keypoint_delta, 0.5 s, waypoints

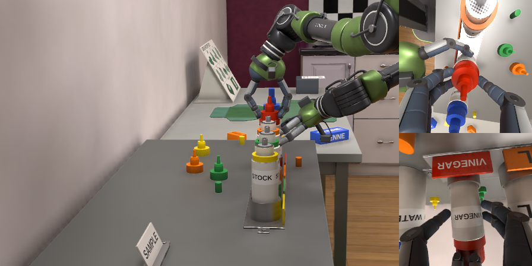R 181 387 1529, -84 53 13, -15 0 -99, 55, tips 0 -36 145, 12 36 147, -12 37 147. L 171 320 1531, 4 100 0, -100 4 6, 37, tips 0 27 145, 12 -28 147, -12 -25 146. Base. Camera 483, -1 23 97, 100 3 0

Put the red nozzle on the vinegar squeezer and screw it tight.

R500500500502500513498500486t500492501i500506499m500507500 L500500499496500493507499508t500504500i500497500m500497500 B500500500
